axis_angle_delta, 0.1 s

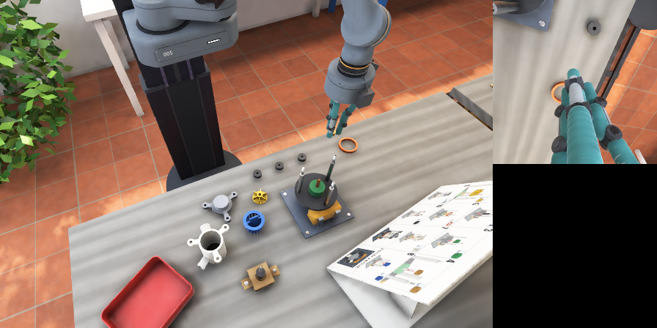R 477 319 972, -1 -1 -100, -50 -86 1, 16. Base. Camera 894 -88 1581, -55 20 -81, 39 92 -4

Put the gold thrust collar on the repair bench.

position: -0.1 0.1 -5.1; rotation: 0.64 -0.44 0.63 0.7; gripper: 1.0
base: 0.0 0.0 0.0
